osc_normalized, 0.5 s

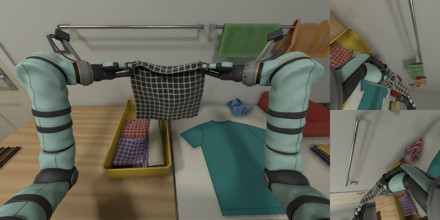R 586 -119 381, 18 97 17, 79 -4 -61, 0, tips 13 42 102, 19 45 105, 7 45 106. L 590 105 381, 17 -97 17, -80 -3 60, 0, tips 13 -41 101, 18 -46 105, 3 -41 102. Base. Head 0 24. Camera 206 0 497, 80 0 -60, 0 -100 0

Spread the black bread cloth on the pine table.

[0.000, 0.000, 0.000, 0.000, 0.000, 0.000, 1.00, 0.000, 0.000, 0.000, 0.000, 0.000, 0.000, 0.000, 0.000, 0.000, 0.000, 0.000, 0.000, 0.000, 0.000, 0.000, 1.00, 0.000, 0.000, 0.000, 0.000, 0.000, 0.000, 0.000, 0.000, 0.000, 0.000, 0.000, 0.000, 0.000, 0.000]
